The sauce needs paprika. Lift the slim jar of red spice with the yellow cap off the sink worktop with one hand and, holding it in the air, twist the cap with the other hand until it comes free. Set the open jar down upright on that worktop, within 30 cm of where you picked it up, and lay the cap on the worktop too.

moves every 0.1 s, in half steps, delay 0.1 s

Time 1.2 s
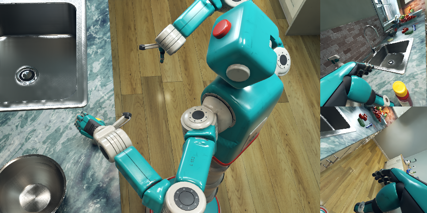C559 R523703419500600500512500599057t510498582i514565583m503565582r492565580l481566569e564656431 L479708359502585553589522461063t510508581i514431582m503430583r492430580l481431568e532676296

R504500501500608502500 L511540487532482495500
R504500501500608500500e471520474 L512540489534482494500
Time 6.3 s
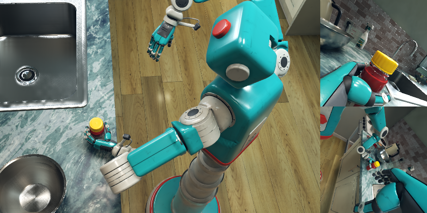C559 R524703419500600500442500418058t510497582i514565582m503565582r492565580l481566569e582653442 L476746375464502593593503536045t510497582i514442583m503441583r492441580l482439571e499705323

Lt500496500m500505500r500505500
Lt500496500i500504500m500505500r500505500l500506500
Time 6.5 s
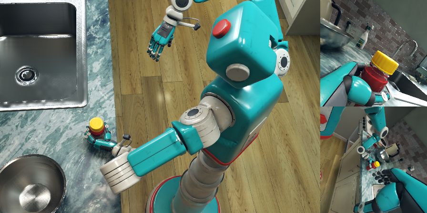C559 R524703419500600500442500418058t510497582i514565582m503565582r492565580l481566569e582653442 L476746375464502593593503536041t510494582i514444583m503444583r492444580l482442572e499705323

Lt500501500i500505500m500505500r500505500l500499500
Li500505500m500505500r500505500l500499500
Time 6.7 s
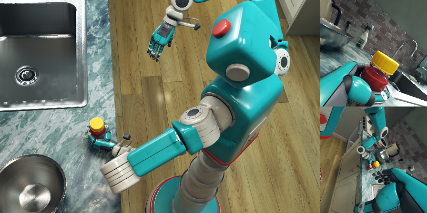C559 R524703419500600500442500418058t510497582i514565582m503565582r492565580l481566569e582653442 L476746375464502593593504536036t510493582i514447583m503448583r492448580l482446572e499705323

Li500505500m500505500r500505500
Li500499500m500505500r500503500
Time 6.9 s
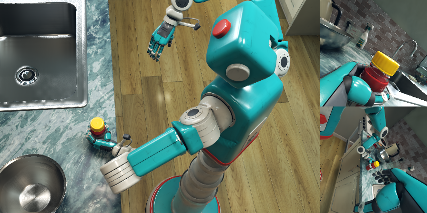C559 R524703419500600500442500418058t510497582i514565582m503565582r492565580l481566569e582653442 L476746375464502593593504536035t510495582i514450583m503451583r492450580l482445572e499705323

Lm500505500r500499500
Lt500499500m500505500
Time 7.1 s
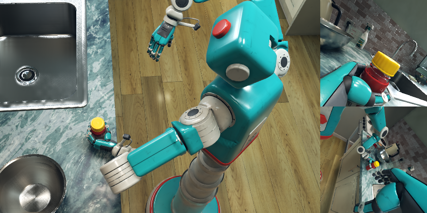C559 R524703419500600500442500418058t510497582i514565582m503565582r492565580l481566569e582653442 L476746375464502593593504536035t510496582i514450583m503453583r492451580l482445572e499705323

Lt501485499i500509499m500503499r500502499l500501500
Lt502471494i500517496m500506497r500504499l500502500
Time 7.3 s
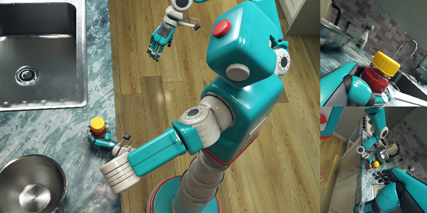C559 R524703419500600500442500418058t510497582i514565582m503565582r492565580l481566569e582653442 L476746375464502593593504536035t510496582i514448583m503454583r492450580l482445572e499705323

Lt503462486i499521493m500510495r500505499l500503500
Lt503466487m500511494r500506499
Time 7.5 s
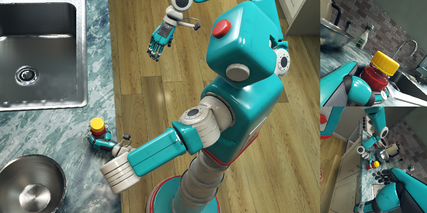C559 R524703419500600500442500418058t510497582i514565582m503565582r492565580l481566569e582653442 L476746375464502593593503536028t511491582i514452582m503454583r492451580l482446572e499705323

Lt502469489m501512495r501506499l500503500
Lr501507499l500504500
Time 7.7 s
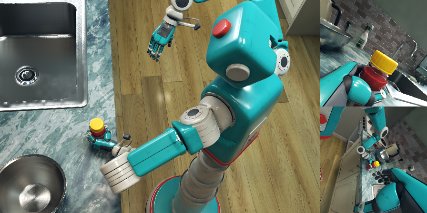C559 R524703419500600500442500418058t510497582i514565582m503565582r492565580l481566569e582653442 L476746375464502593593504536025t511488581i512453582m502455582r491452580l482447572e499705323

hold
hold
hold
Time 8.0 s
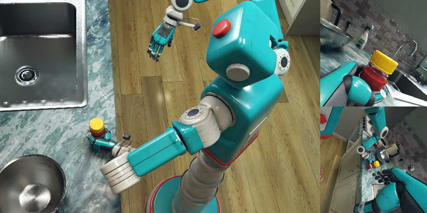C559 R524703419500600500442500418058t510497582i514565582m503565582r492565580l481566569e582653442 L476746375464502593593504536025t511489581i512453581m503455582r492453580l481448572e499705323

R504498499500504500500 L504498501
R504498499500524500500 L502488501
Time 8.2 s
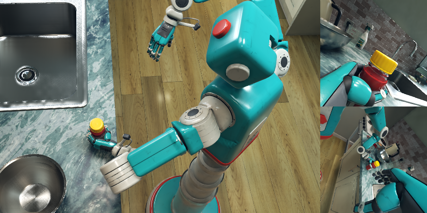C559 R524703419500600500442500418058t510497582i514565582m503565582r492565580l481566569e582653442 L476746375464502593593504536025t511489581i512453581m503455582r492453580l481448572e499705323

R504500499500542502500 L504474501502504500500t501469489i501518495r500506498l501504500
R504500501500534502500 L509454504502514501500
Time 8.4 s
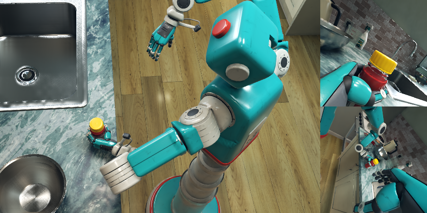C559 R523703419500600500434500425058t510497582i514565582m503565582r492565580l481566569e583652441 L476744376464502593593503536025t511489581i512453581m503455582r492453580l481448572e499704323

L517440512500524502500
L536436532500532500500
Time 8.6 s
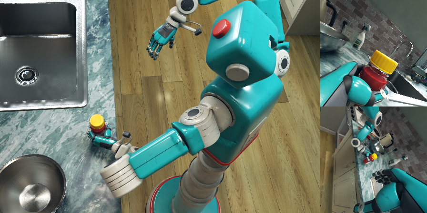C559 R524703419500600500427500432058t510497582i514565582m503565582r492565580l481566569e585650439 L477741376468502595595503532025t511489581i513453582m503455582r492453580l481448572e500701320

L556442555500538500500
L572458569500540500500
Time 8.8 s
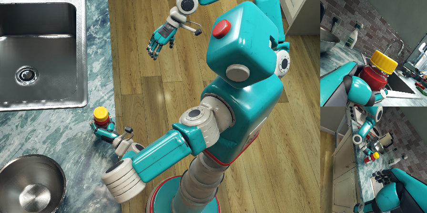C559 R524703419500600500426500433058t510497582i514565582m503565582r492565580l481566569e585650439 L480734379479502598598503521025t511489581i513453582m503455582r492453580l482448572e501697316

R504498499 L577474574500540500500t500469489
L580482578500540500500
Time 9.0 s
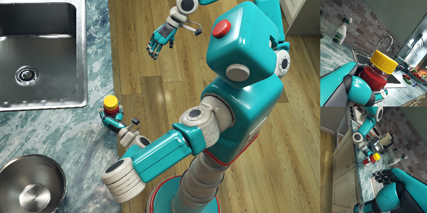C559 R524703419500600500426500433058t510497582i514565582m503565582r492565580l481566569e585650439 L489729388496502600600503504025t511489581i513453582m503455582r492453580l482448572e501697316

L582486577500540502500e477520551
R504500499 L582488577500540500500e475520561
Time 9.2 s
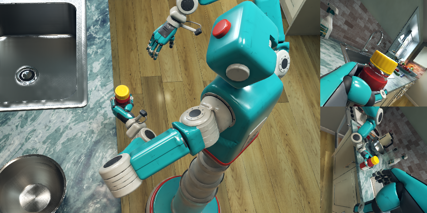C559 R524703419500600500426500433058t510497582i514565582m503565582r492565580l481566569e585650439 L498727396511502599599503489025t511489581i513453582m503455582r492453580l482448572e499699320

L582488579500540500500
L582488579500540500500
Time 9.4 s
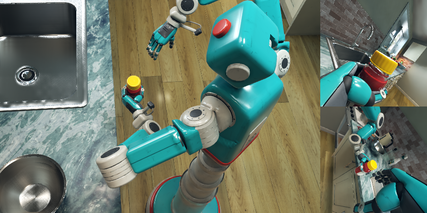C559 R524703419500600500426500433058t510497582i514565582m503565582r492565580l481566569e585649439 L506726405525502597597503475025t511489581i513453582m503455582r492453580l482448572e497701326

L582488577500540500500
L571488567500540500500
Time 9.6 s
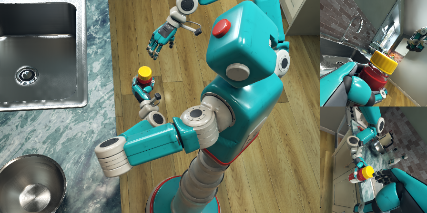C559 R524703419500600500426500433058t510497582i514565582m503565582r492565580l481566569e585649439 L515725413539501592592503461025t511489581i513453582m503455582r492453580l482448572e495703333

L558490556500538500500
L540492540500532500500e494494545
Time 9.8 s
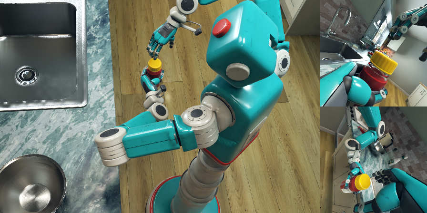C559 R524703419500600500426500433058t510497582i514565582m503565582r492565580l481566569e585649439 L522724420552501586586503448025t510489581i513453582m503455582r492453580l482448572e494705340

L526496525500524500500e495490532
L513498511t499470489l502504500e498494517
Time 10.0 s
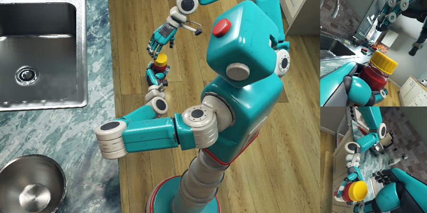C559 R524703419500600500426500433058t510497582i514565582m503565582r492565580l481566569e585649439 L526724423561501580579504439025t510489581i513453582m503455582r492453580l482448572e493705345

L505498503500504500500
hold
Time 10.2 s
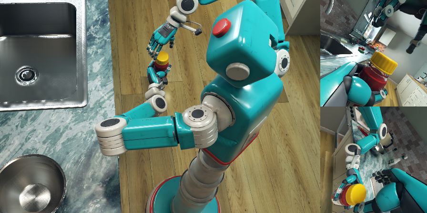C559 R524703419500600500426500433058t510497582i514565582m503565582r492565580l481566569e585649439 L527724424563501578578503437025t510489581i513453582m503455582r492453580l482448572e493704347

Lt501469489i501516495l501503500
hold
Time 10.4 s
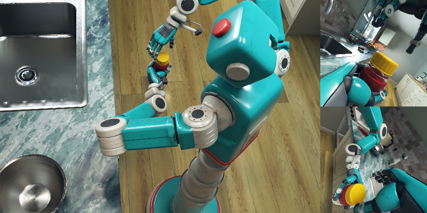C559 R524703419500600500426500433058t510497582i514565582m503565582r492565580l481566569e585649439 L527724424564501577577503436025t509489581i513454582m503456582r492453580l482448572e493704347

hold
Lt502469489i499515496m499510495
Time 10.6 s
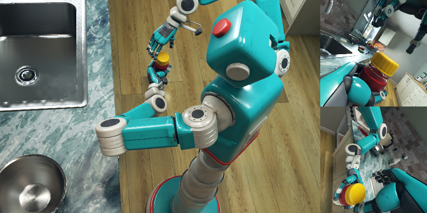C559 R524703419500600500426500433058t510497582i514565582m503565582r492565580l481566569e585649439 L527724424563501577577503437025t509489581i515454581m504456582r492453580l483447571e493704347

hold
hold
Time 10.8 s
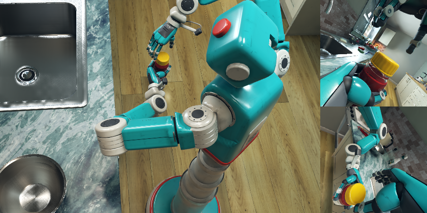C559 R524703419500600500426500433058t510497582i514565582m503565582r492565580l481566569e585649439 L527724424563501577577503437025t508489581i515454582m503456582r492453580l483447571e493704347

R507520503
R510540506 Lt503469490l500504501
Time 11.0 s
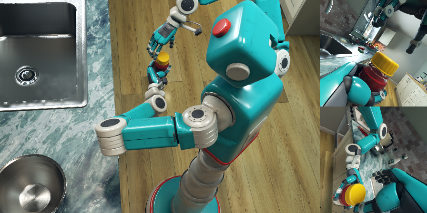C559 R524703419500600500426500433058t510497582i514565582m503565582r492565580l481566569e585649439 L527724424563501577577503437025t509489581i514454582m502456582r492453580l483447571e493704347

R509544504 L504500499498500499500
R507534503
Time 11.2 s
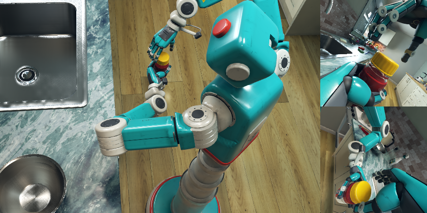C559 R524708420500600500426500433058t510497582i514565582m503565582r492565580l481566569e584651440 L527724424563501577577503437025t509489581i514454582m502456582r492453580l482447572e493704347

R504518499
Ll500503500
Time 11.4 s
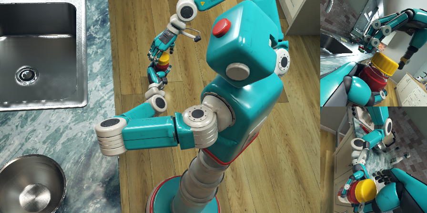C559 R525711420500600500426500433058t510497582i514565582m503565582r492565580l481566569e584652441 L527724424563501577577502437025t509489581i514454582m502456582r492453580l482447572e493704347

hold
R504500499
hold
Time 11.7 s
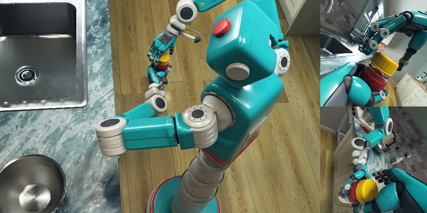C559 R525712420500600500426500433058t510497582i514565582m503565582r492565580l481566569e583653441 L527724424563501577577502437025t509489581i514454582m502456582r492453580l482447572e493704347

Rt500506500i500494500m500495500r500495500l500496502 Lt504469490l500504500
hold
Ri500494500m500495500r500495500l500496502
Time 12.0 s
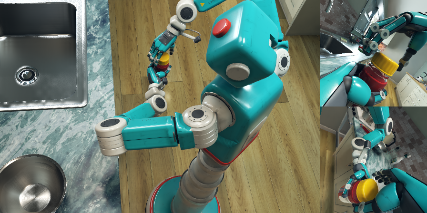C559 R525712420500600500426500433056t510498582i514564583m503564582r492564580l481565570e583653441 L527724424563501577577502437025t509489581i514454582m502456582r492453580l482447572e493704347

Rt500505500i500494500m500495500r500495500l501496501
Rt500505500i500494500m500495500r500495500l501495501
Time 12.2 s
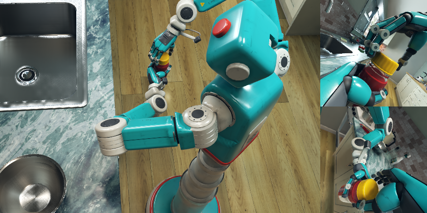C559 R525712420500600500426500433048t510502582i514560583m503561582r492561580l481562571e583653442 L527724424563501577577502437025t510489581i514454582m502456582r492453580l482448572e493704347

Rt500505500i500494500m500495500r500495500l500494501
Rt499500500i500495500m500495500r500495500l500495500
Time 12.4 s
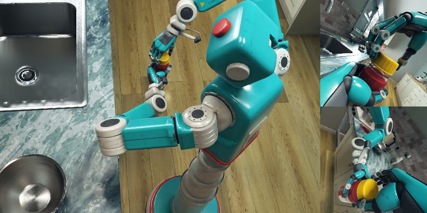C559 R525712420500600500426500433042t510505582i514555583m503557582r492557580l482558572e583653442 L527724424563501577577502437025t510489581i514454582m502456582r492454580l482448572e493704347

Rt500499500i500495500m500495500r500495500l500495500
Ri500500501m500495500r500495500l500496500
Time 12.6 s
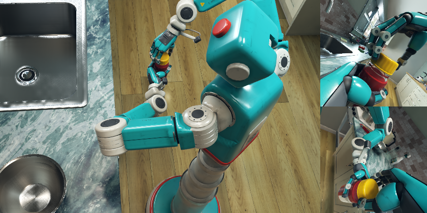C559 R525712420500600500426500433038t510506582i514553583m503554583r492554580l482555572e583653442 L527724424563501577577502437025t511489581i514454582m502456582r492454580l482448572e493704347

Rt500502500i500499500m500501500r500494500l500495500
Rt501517499i500493499m500498500r500496500
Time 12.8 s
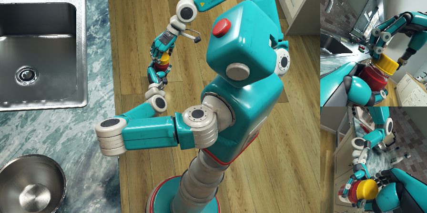C559 R525712420500600500426500433038t510504582i514551583m503553583r492552580l482553572e583653442 L527724424563501577577502437025t511489581i514453582m502456582r492454580l482448572e493704347

Rt502531492i500485496m500494498
Rt503538486i499480494m500489497r500494499
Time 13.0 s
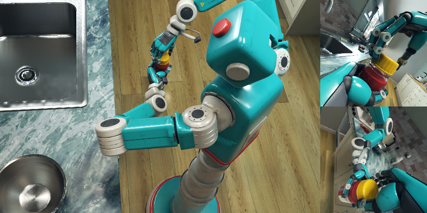C559 R525712420500600500426500433038t510504582i514552583m503553583r492549580l482550572e583653441 L527724424563501577577502437025t511489581i514453582m502456582r492454580l482448572e493704347

Rt503536487
R502498500500492500500t503536485i499478493m501486496r501493498l500498500
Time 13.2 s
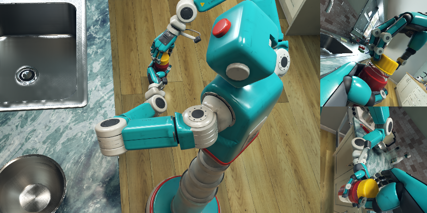C559 R525712420500600500426500433034t510508582i514551583m502553583r491549581l482548572e583653442 L527724424563501577577502437025t511489581i514453582m502456582r492454580l482448572e493704347

R502498500500476500500r501493498 Lt501469490r501506498l499503500
R502500500500458500500r501493498
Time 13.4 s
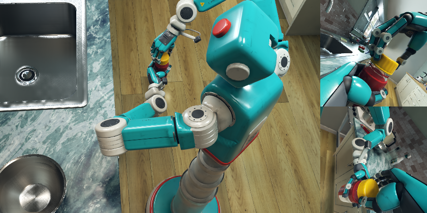C559 R525712420500600500428500431034t510508582i514551583m502553583r491549581l482548572e583653442 L527724424564501577577502436025t511489581i514453582m502456582r492454580l482448572e493704347

R504500499500438500500m500487497
R503498497500418500500
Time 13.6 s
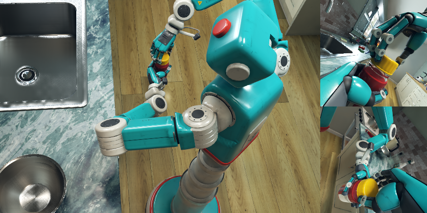C559 R525712420500600500438500421033t513508582i515550583m503552583r491547580l482547572e582656444 L527724424563501577577502437025t510489581i514454582m502456582r492454580l481448571e493704347

R503498497500402500500t498533488i499480494m500489497r501495499
R501498498500392500500t497529491i499483496m501491498r501496499
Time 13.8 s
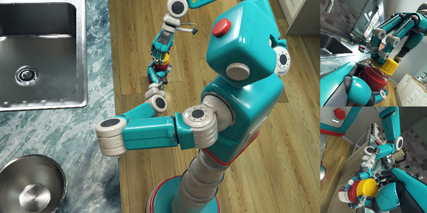C559 R525712420500600500463500407033t513508582i515550583m502552583r491547580l482546572e579660445 L527724424563501577577502437025t510489581i514454582m502456582r492454580l481448571e493704347

R501498498500390500500t497533489i498482495m501490497 Ll500504500
R503500497500388500500t499536486i498480494m501489497r501495499
